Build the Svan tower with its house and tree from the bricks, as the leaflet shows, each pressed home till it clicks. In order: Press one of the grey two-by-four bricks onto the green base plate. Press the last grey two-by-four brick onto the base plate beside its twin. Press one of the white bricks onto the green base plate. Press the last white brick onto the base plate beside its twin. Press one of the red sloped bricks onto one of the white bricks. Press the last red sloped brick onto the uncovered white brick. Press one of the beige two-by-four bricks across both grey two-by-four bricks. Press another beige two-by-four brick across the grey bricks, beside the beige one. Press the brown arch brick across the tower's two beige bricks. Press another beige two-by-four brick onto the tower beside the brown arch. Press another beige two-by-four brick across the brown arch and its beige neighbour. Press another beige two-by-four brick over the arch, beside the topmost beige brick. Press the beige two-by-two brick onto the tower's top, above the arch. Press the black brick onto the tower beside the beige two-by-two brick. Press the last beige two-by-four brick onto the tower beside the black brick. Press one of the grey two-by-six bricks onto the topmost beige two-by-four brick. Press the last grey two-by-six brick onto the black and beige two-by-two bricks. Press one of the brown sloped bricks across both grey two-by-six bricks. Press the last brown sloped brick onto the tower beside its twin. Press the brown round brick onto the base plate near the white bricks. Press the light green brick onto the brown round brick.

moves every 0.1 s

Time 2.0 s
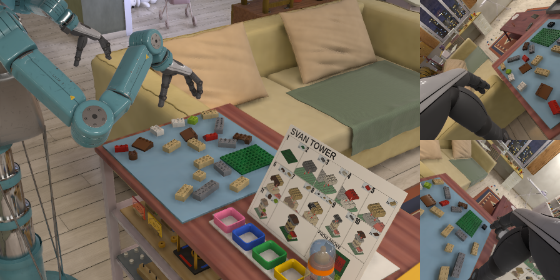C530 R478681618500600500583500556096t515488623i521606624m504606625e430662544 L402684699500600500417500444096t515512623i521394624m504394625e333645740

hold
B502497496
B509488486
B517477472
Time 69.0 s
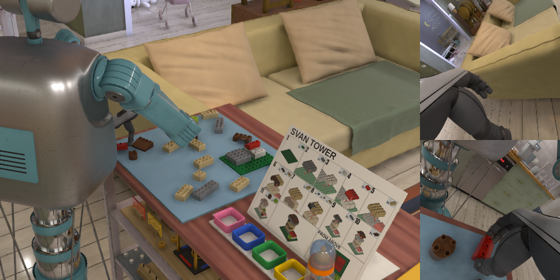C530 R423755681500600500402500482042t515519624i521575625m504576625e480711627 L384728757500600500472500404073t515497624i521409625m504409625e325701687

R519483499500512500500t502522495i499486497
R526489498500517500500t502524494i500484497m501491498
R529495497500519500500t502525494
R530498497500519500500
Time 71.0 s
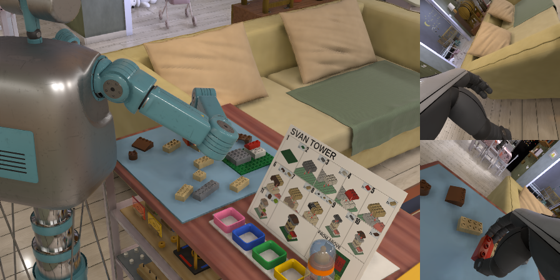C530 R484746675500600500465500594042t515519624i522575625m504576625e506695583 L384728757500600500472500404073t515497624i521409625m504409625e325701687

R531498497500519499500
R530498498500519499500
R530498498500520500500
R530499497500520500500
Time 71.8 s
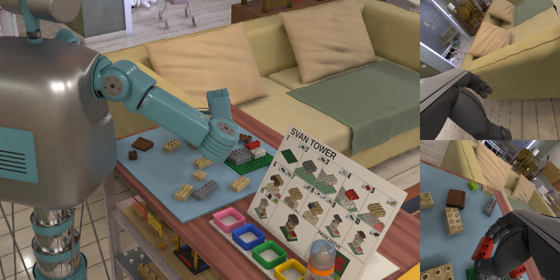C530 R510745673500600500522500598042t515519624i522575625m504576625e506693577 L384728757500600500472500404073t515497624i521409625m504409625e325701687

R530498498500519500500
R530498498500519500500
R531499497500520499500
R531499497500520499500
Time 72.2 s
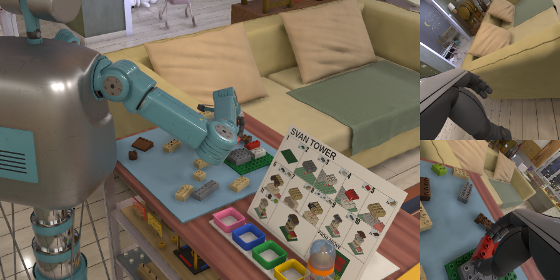C530 R523744671500600500549500587042t515519624i522575625m504576625e504695577 L384728757500600500472500404073t515497624i521409625m504409625e325701687

R530499498500520500500
R530499498500520500500t503524494i499485497
R530500498500519500500
R527501498499517500500
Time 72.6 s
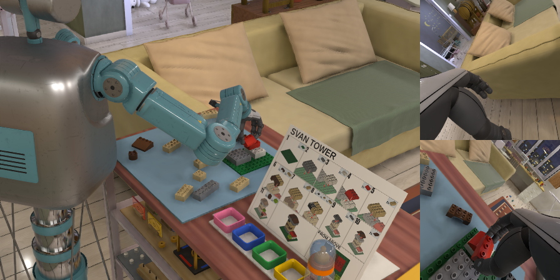C530 R536744670499600500572500570042t516519624i521575625m504576625e503698581 L384728757500600500472500404073t515497624i521409625m504409625e325701687

R522502498499515500500
R516507499500511499500
R510511499500506499500
R505509500500503499500
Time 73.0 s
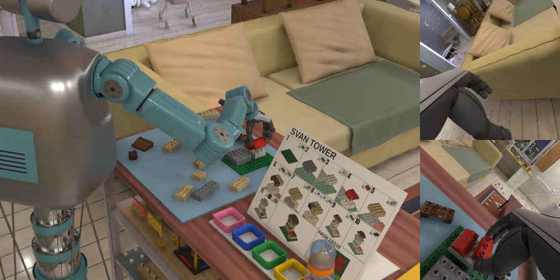C530 R543747669499600500582501557042t516519624i521575625m504576625e503700585 L384728757500600500472500404073t515497624i521409625m504409625e325701687

R501505500
R500502500
hold
hold
R498503502500499500500
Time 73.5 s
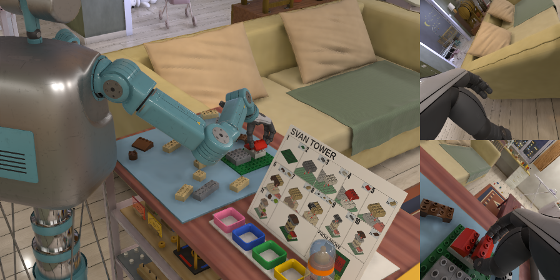C530 R544748670500600500583500556042t516519624i521575625m504576625e502701586 L384728757500600500472500404073t515497624i521409625m504409625e325701687

R497506505500498500500
R497506504
R499504502
R499504501
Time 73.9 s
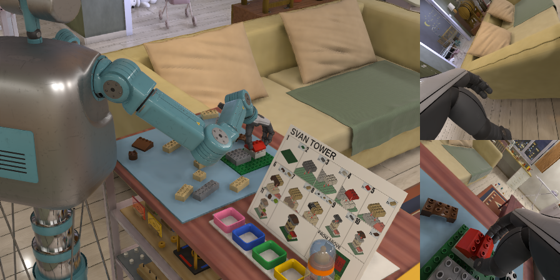C530 R543750671500600500582500557042t516519624i521575625m504576625e501702587 L384728757500600500472500404073t515497624i521409625m504409625e325701687

R500504500
R500504500
hold
Rt501524494m499491497
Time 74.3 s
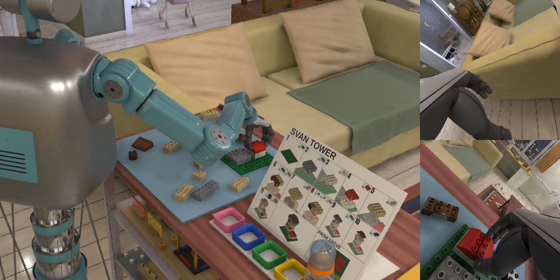C530 R543751671500600500582500557042t516519624i521575625m504576625e501702587 L384728757500600500472500404073t515497624i521409625m504409625e325701687

hold
hold
R500507500
R500512500
R500514499499500500500
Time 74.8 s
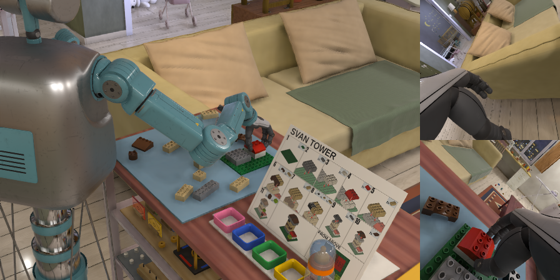C530 R543752671500600500582499557042t515518624i521575625m503575624e501703587 L384728757500600500472500404073t515497624i521409625m504409625e325701687

R500515499t501526494i500485497
R500514499
Rt502527494i500484497m501492499
R500510499
R500506498
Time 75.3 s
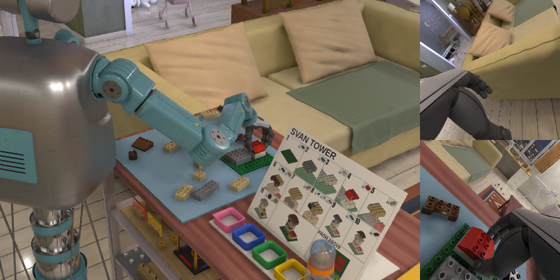C530 R543752671501600500582499557042t515518624i521574625m504575624e501703587 L384728757500600500472500404073t515497624i521409625m504409625e325701687

R499506499
R499506499
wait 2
R500505499t501520496i499488498m500494499
R500504499t500507499i500496499m500498499
R500503499t500499500i500501500m500501500
Rt500499500m500501500
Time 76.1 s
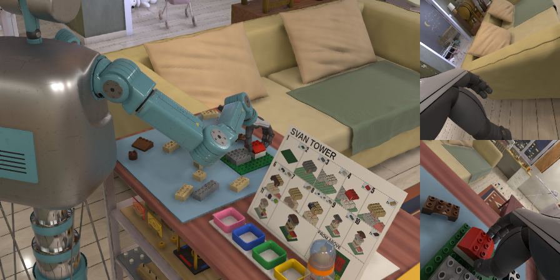C530 R543752671500600500582500557044t515517624i521576625m504576625e501703587 L384728757500600500472500404073t515497624i521409625m504409625e325701687

R500502499t500498500i500502500m500502500
R499500499t500498500i500502500m500502500
R500498500t500494500i500505500m500506500
R500496500t500495500i500506500
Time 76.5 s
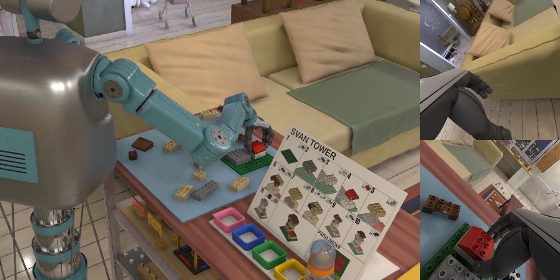C530 R543752671500600499582500557050t515514624i521579625m504579625e501703587 L384728757500600500472500404073t515497624i521409625m504409625e325701687

R500489500i500504500
R496483500500499500500t500499500
R485480499500495500500
R472482497500491500500
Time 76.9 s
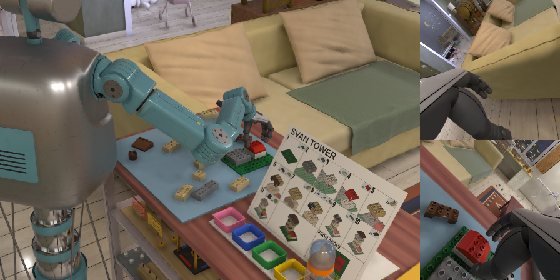C530 R540746671500600500580500560057t515511624i521583625m504583625e502701585 L384728757500600500472500404073t515497624i521409625m504409625e325701687

R462483496500487500500
R455485495500485501500
R452486495500484500500
R452487495500484500500
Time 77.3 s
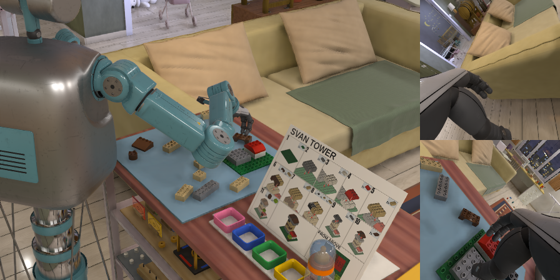C530 R522739669501600500566500575057t515510624i521583625m504583625e502698578 L384728757500600500472500404073t515497624i521409625m504409625e325701687

R452487495500484501500
R452487495499484501500
R452487496499484501500
R453487496500484501500
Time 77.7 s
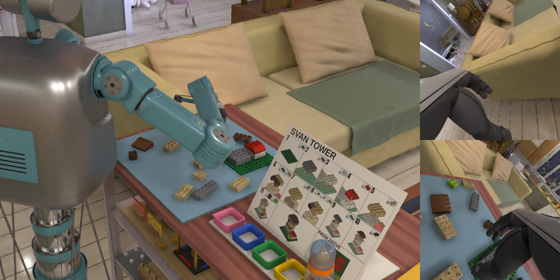C530 R502734668501600500547500588057t515510624i521583625m504583625e503696575 L384728757500600500472500404073t515497624i521409625m504409625e325701687

R458488496500486501500
R464490496500488500500
R472492497500491500500
R480494498500493501500e503497504
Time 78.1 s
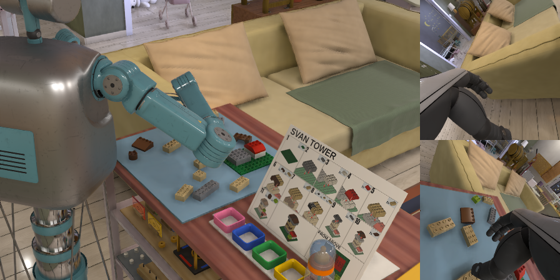C530 R486729666501600500531500595057t515510624i521583625m504583625e503696576 L384728757500600500472500404073t515497624i521409625m504409625e325701687

R490497499e503496502
hold
R500500500500500500500
hold
B500500499
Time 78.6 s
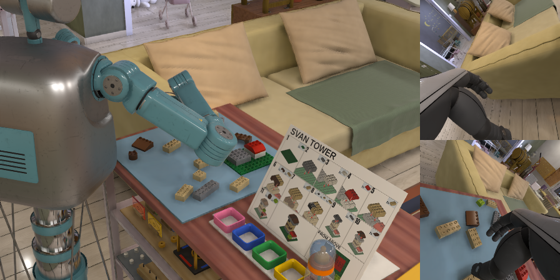C530 R483728666500600500528500596057t515510624i521583625m504583625e504695576 L384728757500600500472500404073t515497624i521409625m504409625e325701687

B500499493
B499497481
B497495467
B496493455
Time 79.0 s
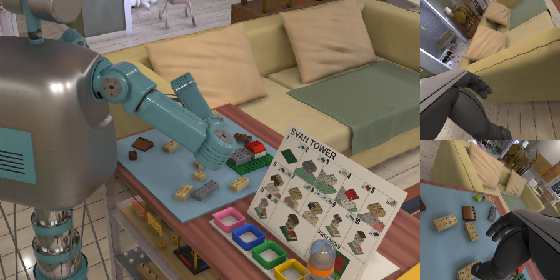C530 R488728660500600500533500594057t515510624i521583625m504583625e504695568 L394729756500600500467500406073t515497624i521409625m504409625e331701689

B496491445
B496490436
B495489430
R500500500 B494489426
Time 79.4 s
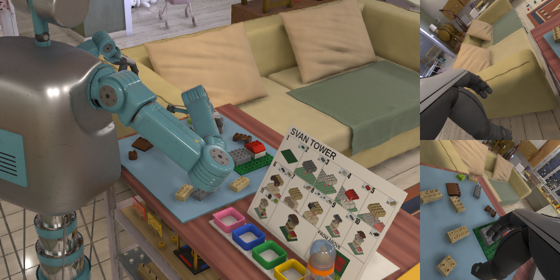C530 R502728635500600500550500587057t515510624i521583625m504583625e500695542 L427729747500600500450500414073t515497624i521409625m504409625e353701694

B494489425
B495489427
B495490432
B496491439
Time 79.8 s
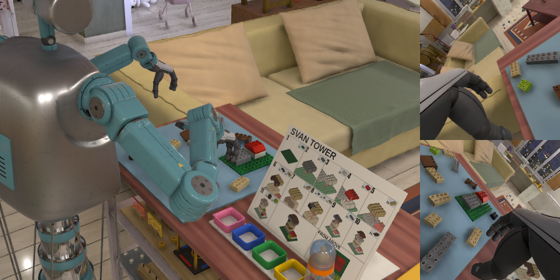C530 R511728603500600500568500574057t515510624i521583625m504583625e489695514 L463728729499600500432500427073t515497624i521409625m504409625e379701693

B496492448
B497493459
B498495471
B499498484
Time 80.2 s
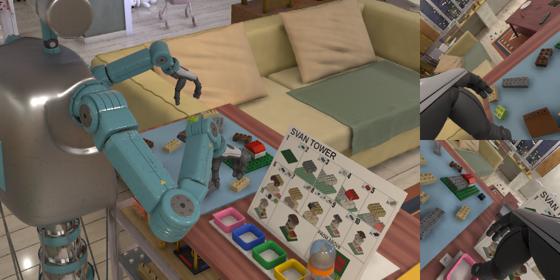C530 R513728584500600500577500564057t515510624i521583625m504583625e480695498 L482728715499600500423500436073t515497624i521409625m504409625e394701690

B500499492
B501498488
B501496476
B501494462
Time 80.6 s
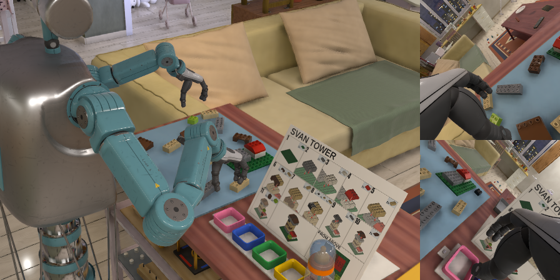C530 R514728578500600500580500561057t515510624i521583625m504583625e477695493 L489729710500600500420500440073t515497624i521409625m504409625e399701689

B501491449
B502490439
B502489432
B502488428
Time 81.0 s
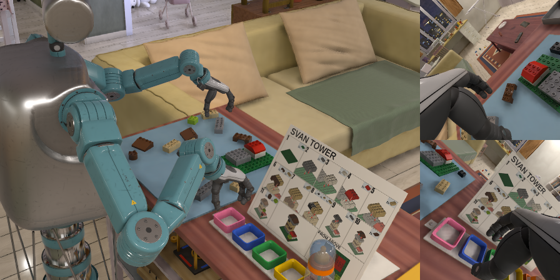C530 R514728553500600500589500546057t515510624i521583625m504583625e462695476 L512728687500600500411500455073t515497624i521409625m504409625e421701683

B502487426
B503487426
B502488428
B502489433
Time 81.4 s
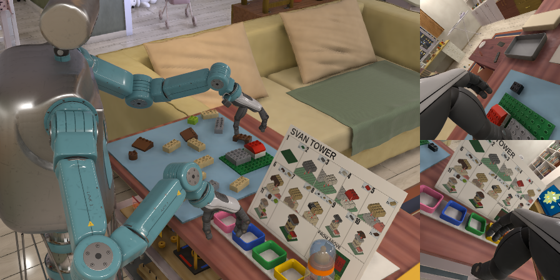C530 R508728522500600500597500525057t515510624i521583625m504583625e441695458 L537729653500600500403500476073t515497624i521409625m504409625e446701669

B502490441
B502492451
B501494463
B501496475
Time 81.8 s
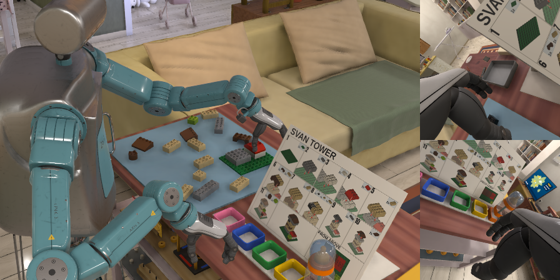C530 R500729501500600500600500509057t515510624i521583625m504583625e424695449 L548728627500600501400500491073t515497624i521409625m504409625e461701657

B500498489
hold
hold
hold
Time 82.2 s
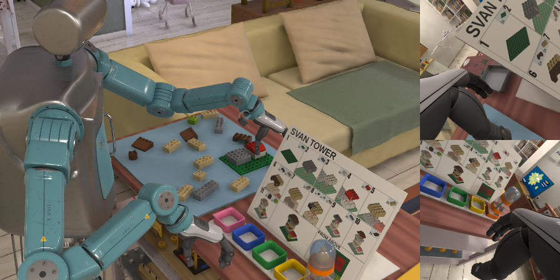C530 R498728499500600500600500508057t515510624i521583625m504583625e421695448 L549728624500600500400500493073t515497624i521409625m504409625e463701655

hold
L496502508t500501500i500499500m500499500
L492503519500499500500t500507500i500493500m500493500
L488505530500498500500t500509500i500492500m500491500
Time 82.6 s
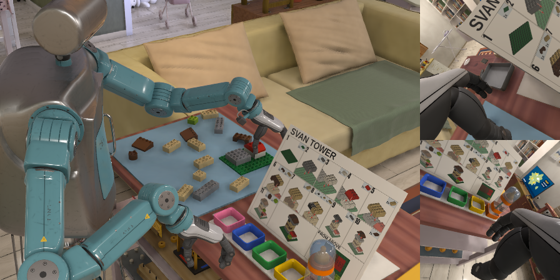C530 R498728499500600500600500508057t515510624i521583625m504583625e421695448 L548729627500600500400500492077t515499624i521407625m504407625e461702658

L485507537500497500500i500493500
L482509544500497500500
L480509548500497500500
L479509550500497500500m500499500
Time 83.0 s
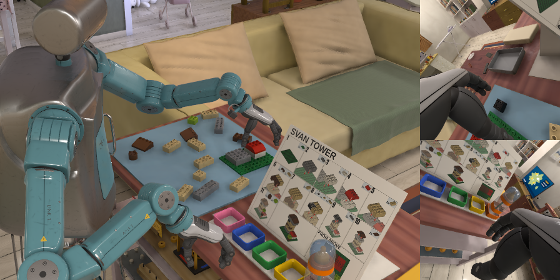C530 R498728499500600500600500508057t515510624i521583625m504583625e421695448 L541732645500600500401500488092t515507624i521400625m504400625e452704669

L479509551500497500500
L479510551500497501500
L479509550500497500500
L479509550500497500500
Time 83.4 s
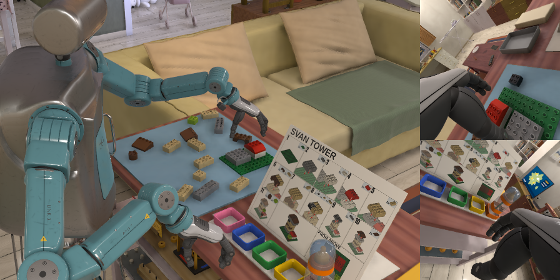C530 R498728499500600500600500508057t515510624i521583625m504583625e421695448 L532736667500600500401500484092t515507624i521400625m504400625e439704681

L479509550500496500500
L479510550500496500500
L479510550500497500500e474488521
L479510550500497501500
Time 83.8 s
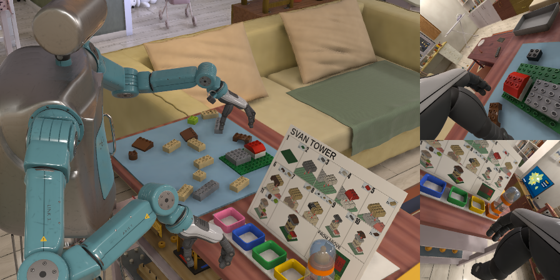C530 R498728499500600500600500508057t515510624i521583625m504583625e421695448 L524740688500600500402500479092t515507624i521400625m504400625e428700690

L479509551500497500500
L479509550500497500500
L479509550501496500500
L479510550501496500500
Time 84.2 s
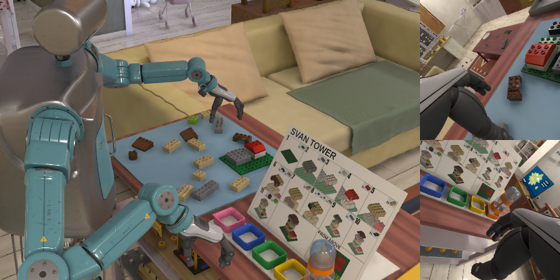C530 R498728499500600500600500508057t515510624i521583625m504583625e421695448 L515744709500600500403500474092t515507624i521400625m504400625e420695696

L479510550500497500500
L479509550500497500500
L479509549500497500500
L481509544500497501500
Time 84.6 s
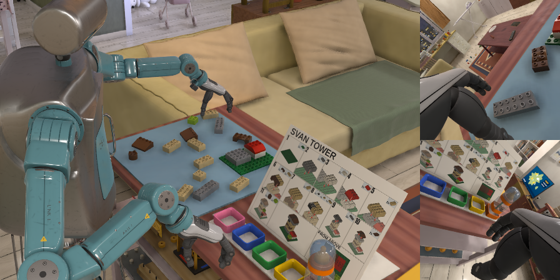C530 R498728499500600500600500508057t515510624i521583625m504583625e421695448 L507748731501600500405500470092t515507624i521400625m504400625e416692699

L484507538500497501500
L489505529501498500500
L492504520
L495502510500499500500
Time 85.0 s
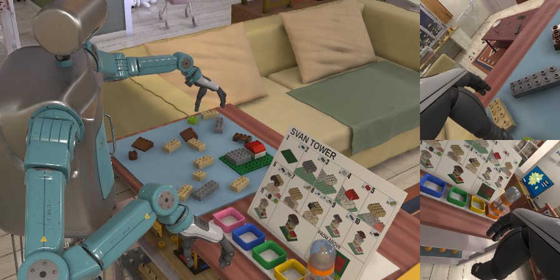C530 R498728499500600500600500508057t515510624i521583625m504583625e421695448 L502750744500600500405500468092t515507624i521400625m504400625e419691699

L498501503
hold
hold
L502509502501501500500t500497500i500503500m500503500
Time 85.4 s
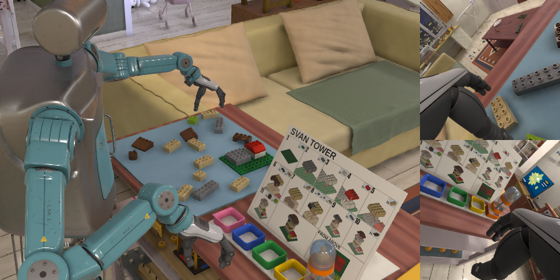C530 R498728499500600500600500508057t515510624i521583625m504583625e421695448 L501751745500600500406500467092t515507624i521400625m504400625e419691699

L504517503t500491500i500509500m500509500
L504519502501501500500t500488500i500512500m500512500
L502515500t500488500i500512500m500512500
L500509500t500488500i500512500m500512500
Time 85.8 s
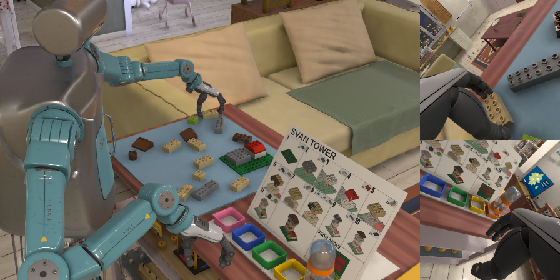C530 R498728499500600500600500508057t515510624i521583625m504583625e421695448 L502758745500600501405500468065t515494624i521414625m504413625e424694696

Lt500497500i500502500m500501500
Lt500488500i500507500m500503500
Lt501475497i500515499m500506499
Lt502468494i499521497m500510498
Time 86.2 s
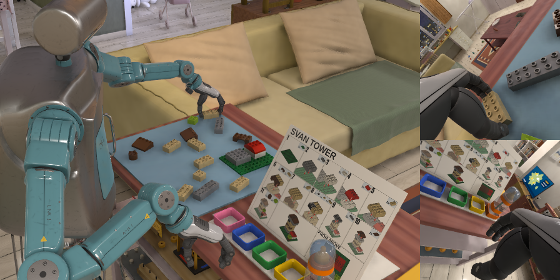C530 R498728499500600500600500508057t515510624i521583625m504583625e421695448 L502758745500600501405501468058t515489625i521416625m504415625e424694696

hold
Lt503468493i499523496m500513498
Lm500512498
Lt502470494i500522497
Lt502471494i500520497m500510498
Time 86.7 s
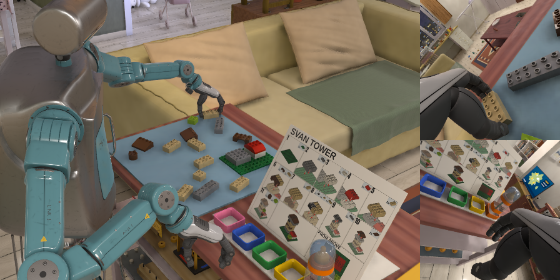C530 R498728499500600500600500508057t515510624i521583625m504583625e421695448 L502758745500600501405501468058t515489624i521417625m504416625e424694696

Lt502473496i500518498
Lt502475496i500517498m500509499
L500499500t501477497i500516498m500508499
L500491499t501478497
L501482497499502500500i499515498
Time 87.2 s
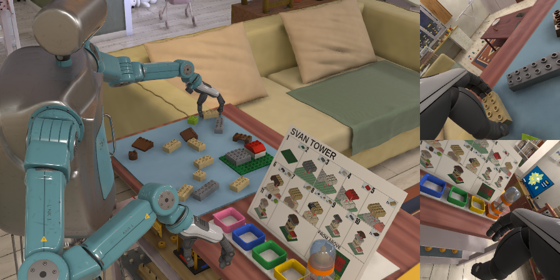C530 R498728499500600500600500508057t515510624i521583625m504583625e421695448 L502757745500600501405501468058t515490624i521417625m504416625e423694696

L505480487499507500500m500507499
L510484475500512500500t502476497i499516499m500508499
L513490465500516500500t502475496i500517498
L515493460500519500500t502474496
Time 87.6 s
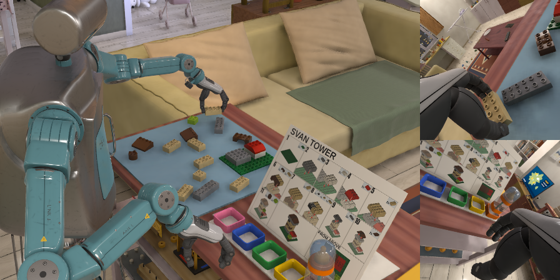C530 R498728499500600500600500508057t515510624i521583625m504583625e421695448 L506750736500600501401500483058t515490624i521417625m504416625e420693698

L516495457499520500500i500518498m501509499
L516496457499520500500t502473496
L516496458499520500500
L516495458500520500500
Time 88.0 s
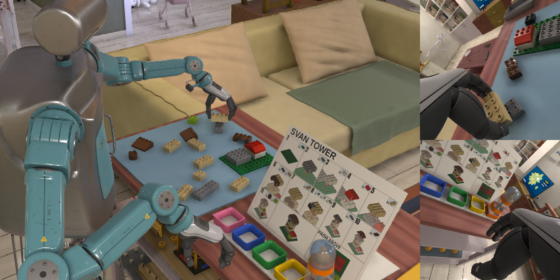C530 R498728499500600500600500508057t515510624i521583625m504583625e421695448 L512748718500600500401500512058t515490624i521417625m505416625e423694696

L516495458500520500500
L516495458499520500500
L516495458499519500500
L516495458500519500500
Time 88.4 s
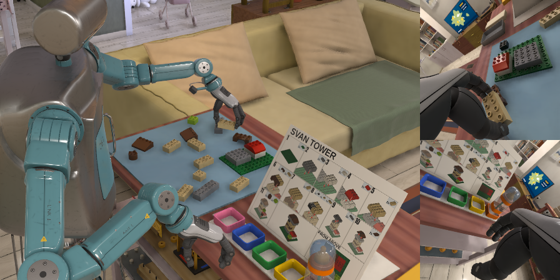C530 R498728499500600500600500508057t515510624i521583625m504583625e421695448 L518746700500600500408500540058t515490624i521417625m505416625e429696693

L516495458500520500500
L516496458499520500500
L516497458499520500500
L515499459500519500500
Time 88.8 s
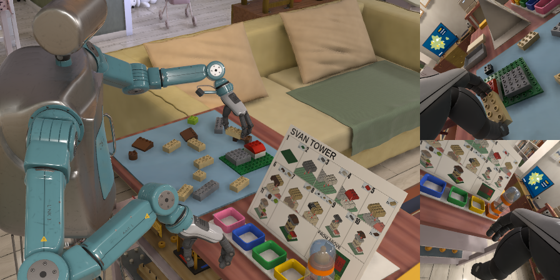C530 R498728499500600500600500508057t515510624i521583625m504583625e421695448 L525745682500600500424500565058t515490624i522417625m505416625e439697687

L514503463500517500500
L512507468500515500500
L509509476499511500500
L506509484500508500500
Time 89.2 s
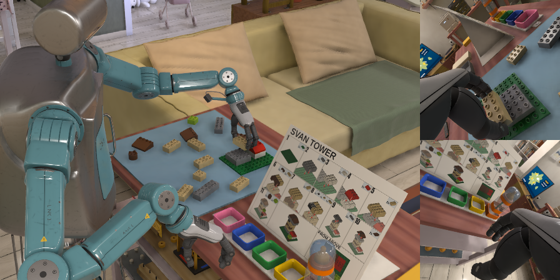C530 R498728499500600500600500508057t515510624i521583625m504583625e421695448 L530747668500600500440500580058t515490624i522417625m505416625e448698680

L503507492500504500500
L501504497
hold
hold
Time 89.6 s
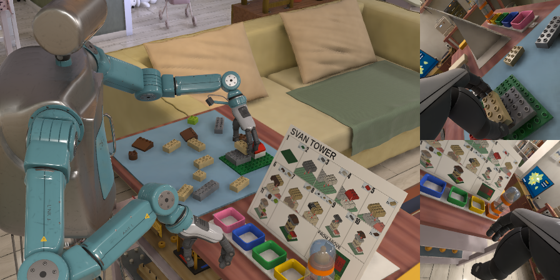C530 R498728499500600500600500508057t515510624i521583625m504583625e421695448 L530749666500600500443500582058t515490624i522417625m505416625e449698679

L498502499500501500500
L496504498
L496505499500501499500
L498505500
